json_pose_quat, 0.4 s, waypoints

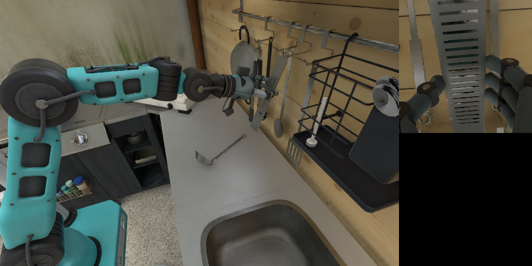R 716 153 336, 94 5 -34, -5 100 1, 37, tips 0 -27 121, 19 24 123, 0 25 123, -19 25 123. Camera 435 -296 613, 10 77 -63, 96 -24 -15
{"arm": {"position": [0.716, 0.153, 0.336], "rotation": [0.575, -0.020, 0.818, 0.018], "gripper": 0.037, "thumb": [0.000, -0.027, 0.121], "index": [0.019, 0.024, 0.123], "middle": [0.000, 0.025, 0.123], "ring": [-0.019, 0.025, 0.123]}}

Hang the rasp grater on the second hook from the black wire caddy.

{"arm": {"position": [0.732, 0.153, 0.322], "rotation": [0.590, -0.021, 0.807, 0.017], "gripper": 0.022, "thumb": [0.000, -0.006, 0.115], "index": [0.019, 0.013, 0.120], "middle": [0.000, 0.013, 0.121], "ring": [-0.019, 0.013, 0.121]}}
